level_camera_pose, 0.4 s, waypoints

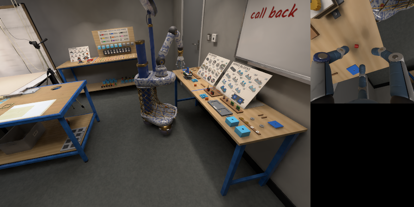R 304 577 1848, 0 100 0, -70 0 72, 59, tips 0 -45 147, 30 17 147, -29 17 147. Base. Camera 1392, -5 53 85, 100 9 0
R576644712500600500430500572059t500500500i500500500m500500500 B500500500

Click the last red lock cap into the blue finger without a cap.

R576646713500600500408500540032t500520500i490494500m509494500 B501500500
